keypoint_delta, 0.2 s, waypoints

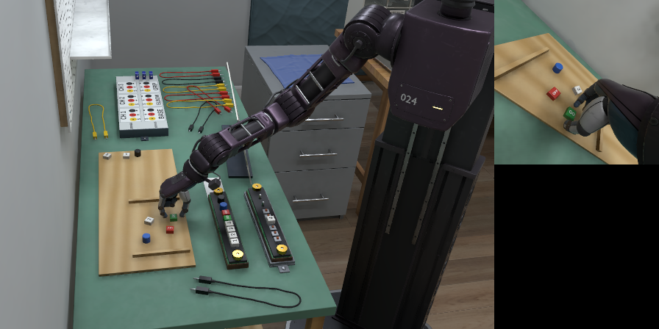R -121 871 1102, 0 100 0, -98 0 -18, 17, tips 13 19 104, 12 60 105, 5 36 62, -9 34 55, -18 33 50. Base. Camera 896, 4 54 84, 100 -7 0

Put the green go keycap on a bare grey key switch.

R501505500495500498504499500t500500500i500499500m500500500r500500500l500500499 B500500500
